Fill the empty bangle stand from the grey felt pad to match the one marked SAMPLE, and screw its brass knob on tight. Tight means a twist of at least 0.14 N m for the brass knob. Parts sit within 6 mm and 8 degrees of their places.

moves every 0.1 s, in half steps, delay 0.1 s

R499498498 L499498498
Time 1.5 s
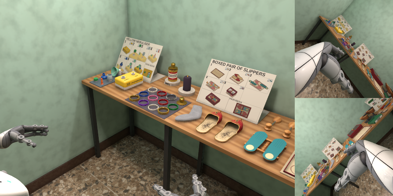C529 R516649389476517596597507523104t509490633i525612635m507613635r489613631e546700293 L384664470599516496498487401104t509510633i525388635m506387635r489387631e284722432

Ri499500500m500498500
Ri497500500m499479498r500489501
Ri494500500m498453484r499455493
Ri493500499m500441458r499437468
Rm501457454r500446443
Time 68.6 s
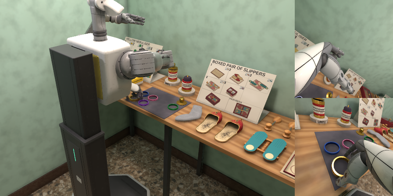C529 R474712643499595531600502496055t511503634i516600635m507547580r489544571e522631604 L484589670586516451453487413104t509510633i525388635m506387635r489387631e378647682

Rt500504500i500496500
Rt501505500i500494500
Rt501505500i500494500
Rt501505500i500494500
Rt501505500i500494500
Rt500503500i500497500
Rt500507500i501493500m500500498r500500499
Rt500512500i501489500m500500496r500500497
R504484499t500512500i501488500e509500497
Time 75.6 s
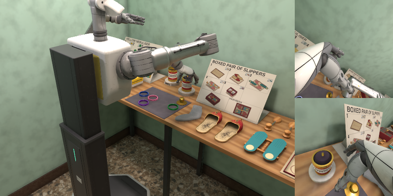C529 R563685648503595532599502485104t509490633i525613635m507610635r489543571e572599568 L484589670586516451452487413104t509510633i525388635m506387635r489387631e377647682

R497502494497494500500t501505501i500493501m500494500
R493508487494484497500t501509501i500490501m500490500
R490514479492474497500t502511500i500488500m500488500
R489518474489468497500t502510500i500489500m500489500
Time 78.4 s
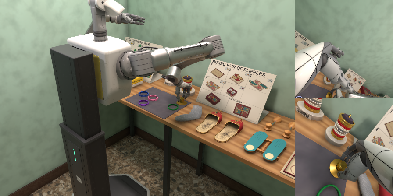C529 R553707629500600500576500565038t514523634i525578636m507578635r489543572e577600560 L484589670586516451453487413104t509510633i525388635m506387635r489387631e377647682

R500502497
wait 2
Rt501503500i500496500m500497500
Rt501505500i500495500m500495500
Ri500495500m500495500
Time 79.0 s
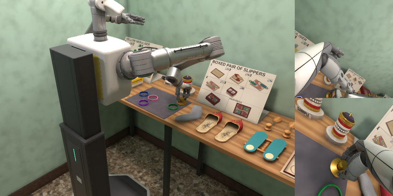C529 R553708629500600500576500565035t514525634i525576636m507577635r489543572e577601561 L484589670586516451453487413104t509510633i525388635m506387635r489387631e377647682

Rt501504500i500495500m500495500
Rt501503500i500494500m500495500
Rt501503500i500499500m500498500
Ri500498499m500499499r500500499
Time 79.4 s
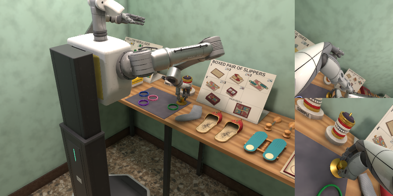C529 R553708629500600500576500565027t515528634i526571636m507572636r489543572e577601561 L484589670586516451452487413104t509510633i525388635m506387635r489387631e377647682

Rt501508498i499497498m500497498r500500497
Rt501511497i499494498m500495498
Rt501511497r500500497
R501484501500496500500t501510498i499493499m500494499r500500497
R504458507500490500500t501510498r500500497
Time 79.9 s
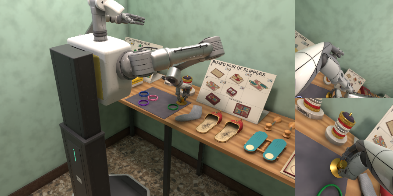C529 R553708629500600500576500565026t515530634i526571635m507572635r489544569e577601561 L484589670586516451452487413104t509510633i525388635m506387635r489387631e377647682

R508432520500482500500t500510498r500500497
R511416528500478500500t501511498i499494499r500500497
R516408540500474500500t501511497r500501497
R520406553501472501500t501511497r500501497
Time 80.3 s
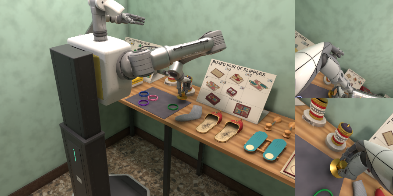C529 R554697633500600500568500573025t515529634i526570636m507571636r489544565e577592558 L484589670586516451452487413104t509510633i525388635m506387635r489387631e377647682

R524412563501470501500t501511497r500501497
R527418568500470500500t501511497m499495498r500501498
R531432578500470500500t501511497
R535454591501470501500t501511498r499502499
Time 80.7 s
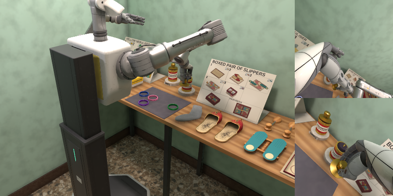C529 R559679645500600499551500586025t515529634i526571636m507571636r489545561e575580557 L484589670586516451453487413104t509510633i525388635m506387635r489387631e377647682

R534476593501470501500t501511498
R533492580503476500500t500511498
R522498554504484501500t500511497
R511500523t500511497
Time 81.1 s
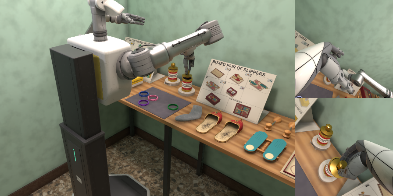C529 R565673663500600499533501594025t515529634i525571636m506571636r488547560e573584563 L484589670586516451453487413104t509510633i525388635m506387635r489387631e377647682

R503500503503498500500t500511497
R499498496t500511497
Rt500511497
Rt500511497
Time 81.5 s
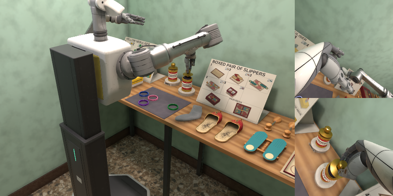C529 R567673667500600500530500595025t515529634i525571636m506571636r488547560e573587564 L484589670586516451452487413104t509510633i525388635m506387635r489387631e377647682

Rt500511497
R497500497t500511498
Rt500511498
Rt500511498
